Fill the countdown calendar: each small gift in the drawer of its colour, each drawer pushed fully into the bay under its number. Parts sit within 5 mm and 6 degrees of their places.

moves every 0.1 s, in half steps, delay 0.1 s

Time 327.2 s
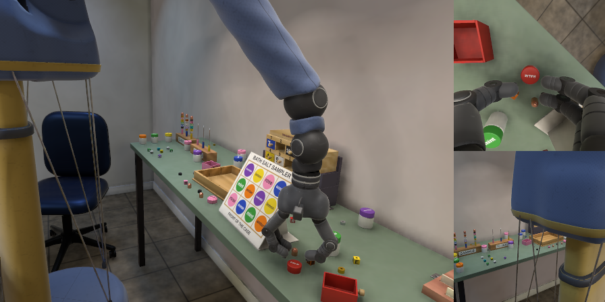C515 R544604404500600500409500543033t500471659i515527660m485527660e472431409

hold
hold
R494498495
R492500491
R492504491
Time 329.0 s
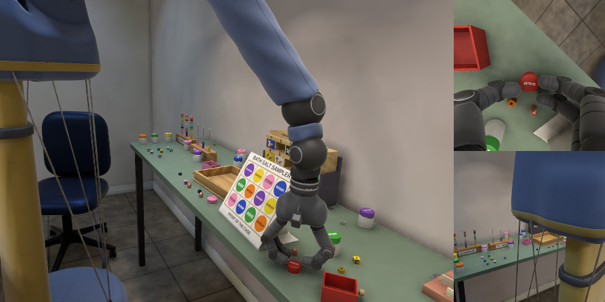C515 R543607402500600500409500542023t500476659i515522661m485520660e473432410

Rt500501498i500497498m500500499
Rt500503497i500496497m500499498
Rt500504498m500498499
Rt500506498i500494498m500496499
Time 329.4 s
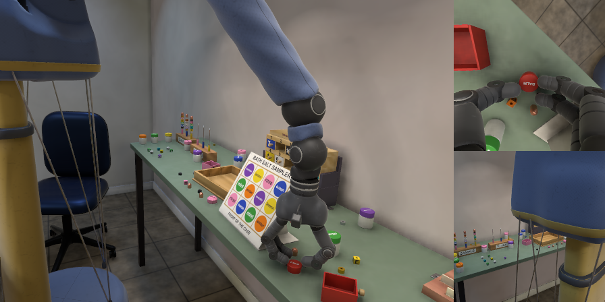C515 R543607402500600500409500542022t500476658i515522660m485519658e473432410

Rt500505498m500497500
Rt500505498
Rt500505498i500493497m500499500
R497496500t500506498i500492497m500499500
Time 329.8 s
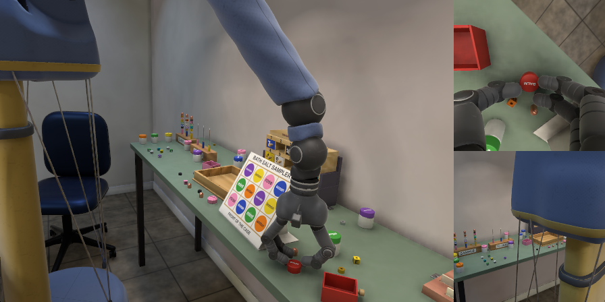C515 R543607402500600500409500542021t500476658i515522661m485516658e473432410

R497488500
R497478500
R500464497500498500500
R504454493500496500500
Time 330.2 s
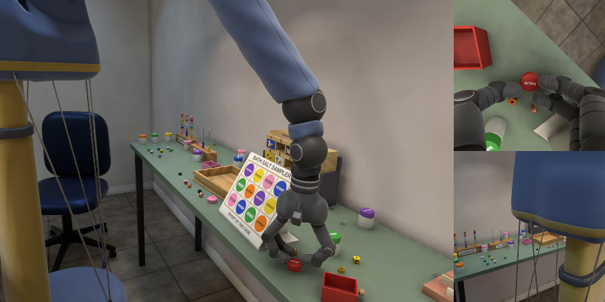C515 R543603401500600500409500541020t500477659i515523661m485515658e471430409

R512458482500490500500
R518468471500482500500
R531476459500474500500
R542480446500468500500
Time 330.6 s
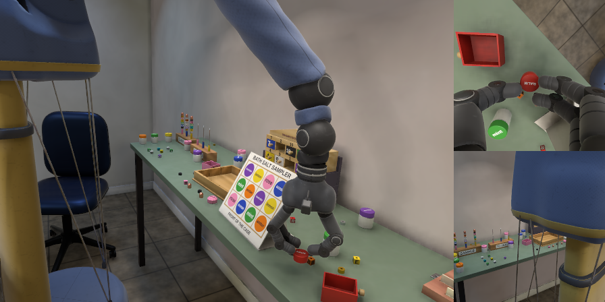C515 R547597397500600500405500532020t500477659i515523661m485515658e470429408

R548480441500464500500
R545480442498464499500
R537488452498474499500
R525496466498486499500
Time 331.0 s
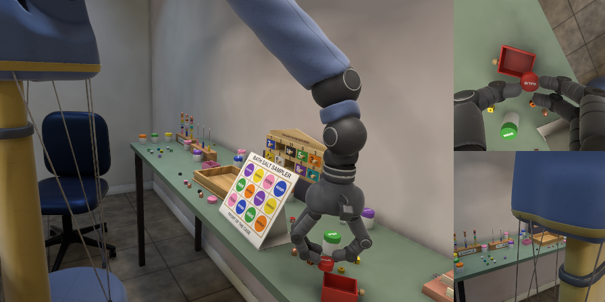C515 R557593384500600500400500507020t500477659i515523661m485515658e475433412

R512506482
R504512493498498499500
R498508496
hold
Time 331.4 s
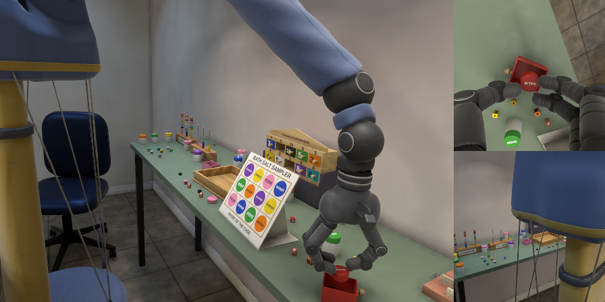C515 R560596380499600500400499503020t500477659i515523661m485515658e478436415

hold
hold
R502502501501512498500
R504510501501522498500
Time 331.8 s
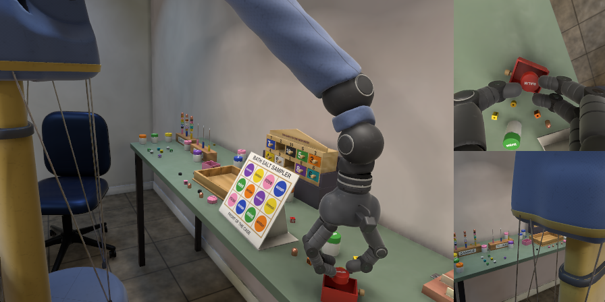C515 R560596380500600500400500504020t500477659i515523661m485515658e478436415

R502516501500518500500t500505498i500490496m500499500
R497516500
R496514499
R496510502
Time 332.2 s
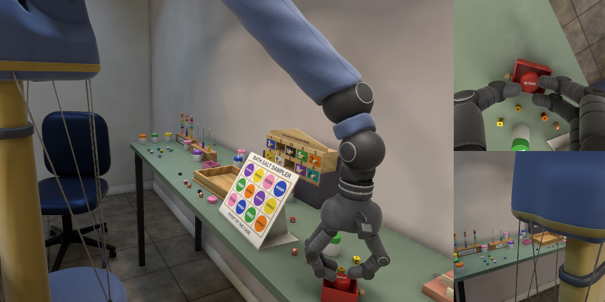C515 R561601380500600500401500514019t500477659i515522661m485515658e480440418

hold
R497496500
hold
hold
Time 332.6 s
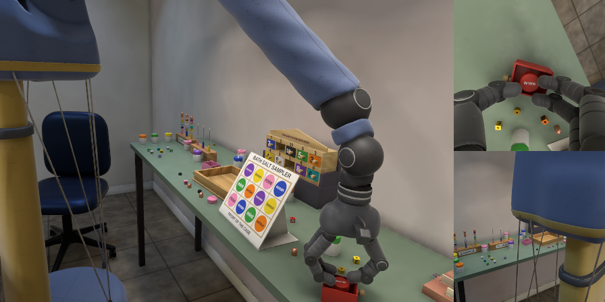C515 R561602380500600500401500514019t500476659i515522661m485515658e481440418

Rt500504498i500493497
R497494500t500501499i500498499
Rt500499500i500501500m500501500
R497492500t500498500i500502500m500502500
R496482502t500496500i500504500m500505500
R496472502t500495500i500505500m500510501
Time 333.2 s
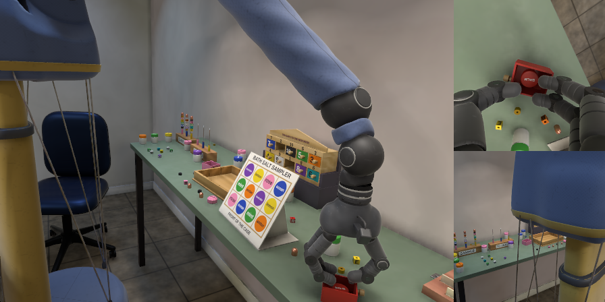C515 R561600380500600500401500514023t500474659i515524661m485517658e480439418

R497474500501496498500i500503499m500509501
R497482500503488500500t500499499m500507501
R497488500506472499500
R498490499507456501500m500502501
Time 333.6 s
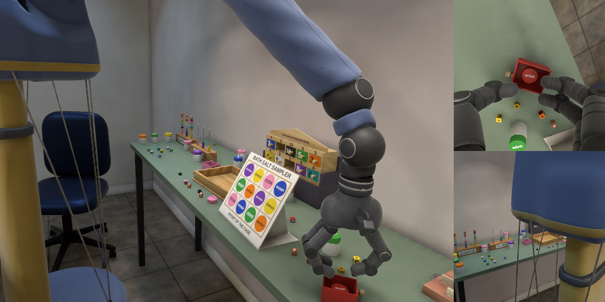C515 R561597380500600502400500504032t500471658i515527660m485526659e479437416

R498492496510440500500
R501492496512430502500
R503492497513426503500
R503494497512426505500
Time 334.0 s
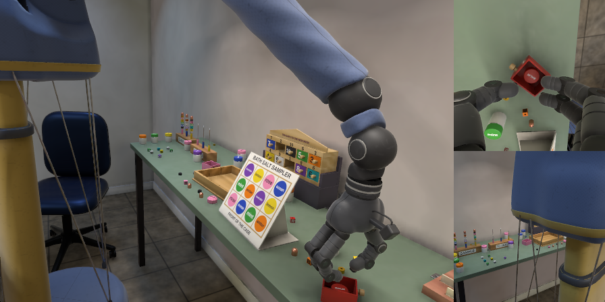C515 R561596379494599510413500450033t500472658i515527660m485527660e482441419

R503494497511424506500
R504494498509426508500
R504494501506432508500
R503492500505440507500
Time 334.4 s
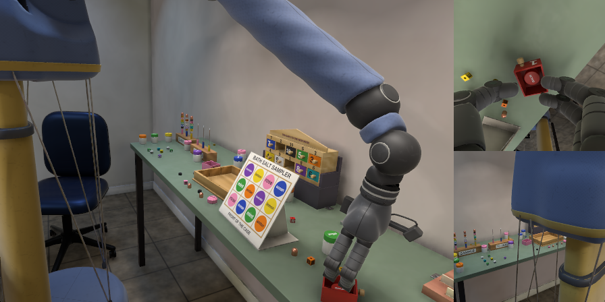C515 R563596378483598511450501413033t500472658i515527660m485527660e488452429

R500492500503458505500
R497492500500474503500e512562539
R496494502499488502500e506554528
hold
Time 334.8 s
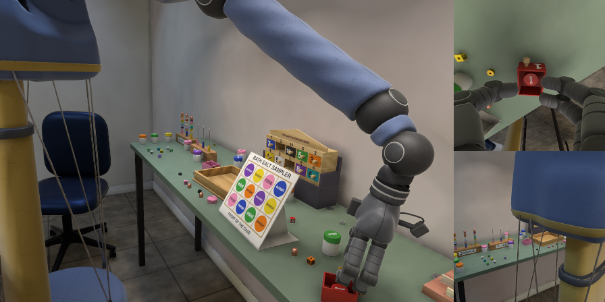C515 R563596378479597508466500406033t500472658i515527660m485527660e491458435

hold
hold
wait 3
R495490503
hold
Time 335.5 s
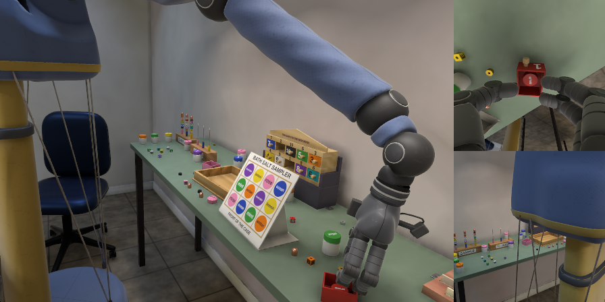C515 R563596377478597508465500406033t500472658i515527660m485527660e492458436

hold
hold
R495496503t500492501i500508501m500508501
R495500503500500497500t500489508i500515511m500515511
R495504503t500488511
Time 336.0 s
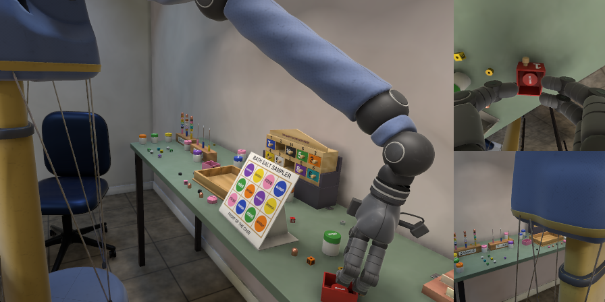C515 R563597378479597508465500406047t500465661i515534664m485534664e491458435

R496510502
R496520505t500495505
R496528505t500496503
R495524503t500499501
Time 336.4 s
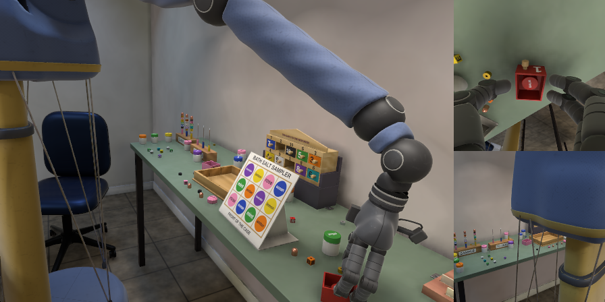C515 R563601378479597508465500406063t500457670i515542671m485542671e491464437

R492514504t500500499
R493502502t500503498
R495494503t500500499
hold
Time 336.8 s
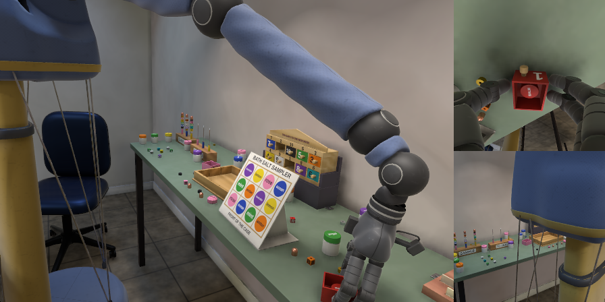C515 R563605377479597508465500406062t500457670i515542671m485542671e490468438

Rt500499500
R495492506
hold
R493494505t500504495i500495493m500495493
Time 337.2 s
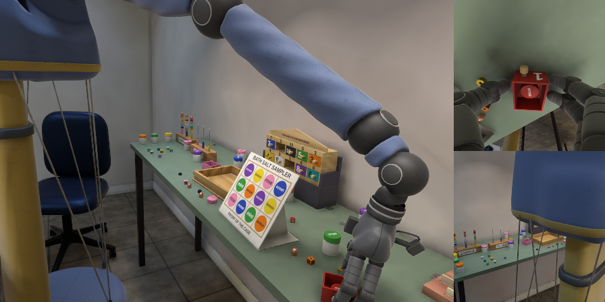C515 R563605377479598508465500406063t500457670i515542671m485542671e490467438

R493496505t500505492
R493500505i500496493m500496493
R493500505t500502496i500496495m500496495
R492500506t500501498i500496496m500496496
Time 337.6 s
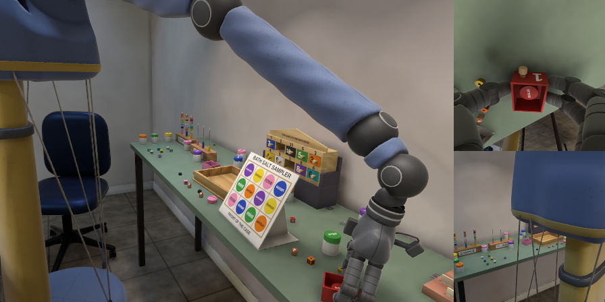C515 R563607377479598508465500406051t500462662i515535662m485535662e490469438

Rt500500503i500501500m500501500
Rt500502505i500499501m500499501
Rt500506503i500496500m500496500
R493492505t500509500i500493499m500493499
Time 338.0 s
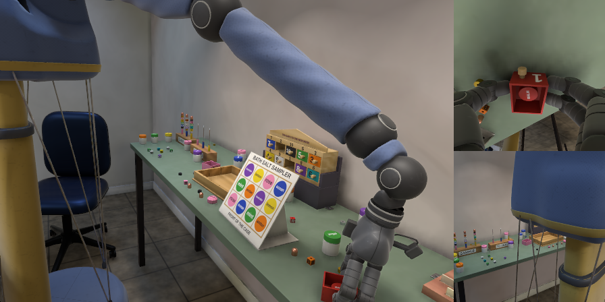C515 R563607378479598508465500406049t500462666i515534662m485534662e490469438

Ri500494498
Rt500510494i500492496m500492496
R493488505
R495482506
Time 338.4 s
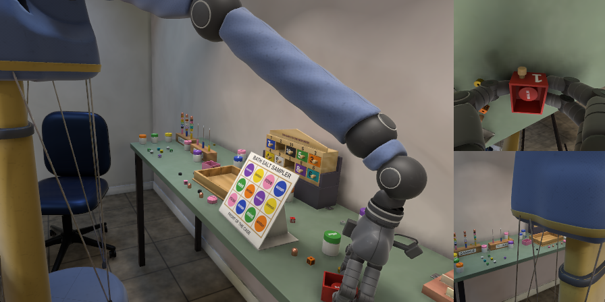C515 R563607378479597508465500406048t500462664i515533661m485533661e490469438

R495468509i500494497m500494497
R494452513e504486501
R494436521e506476499
R493430528500504500500e508474499
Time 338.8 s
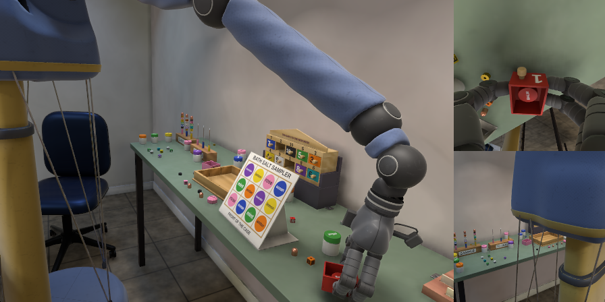C515 R562599380480598508466500406048t500463663i515533660m485533660e491458435

R491424534499508502500e504472495
R487412544499518504500e496464489
R484400551501528506500e488458477
R482396557502538504500
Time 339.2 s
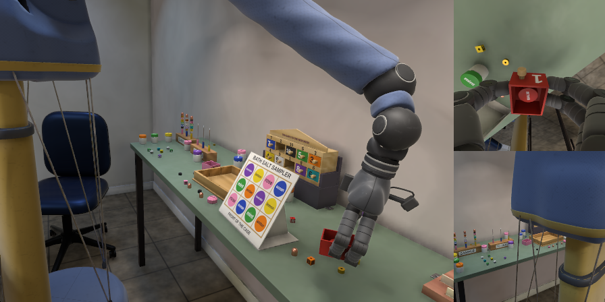C515 R561582389480598509455499411048t500463663i515533660m485533660e486443425

R481402562502546504500
R479410570502554504500
R481420580502556504500t500510496i500494499m500494499
R480432587503556503500
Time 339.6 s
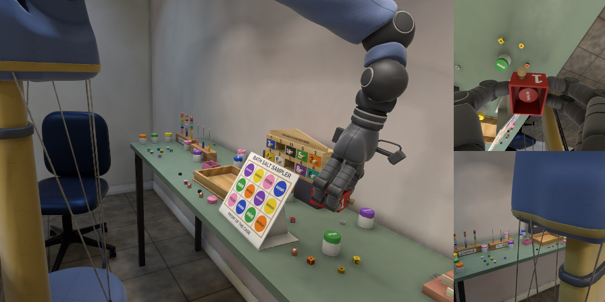C515 R558561406485598516422498437048t500463663i515533660m485533660e473430410

R481444596503556503500
R480454600505556504500
R479464604505556504500
R478476609503556503500
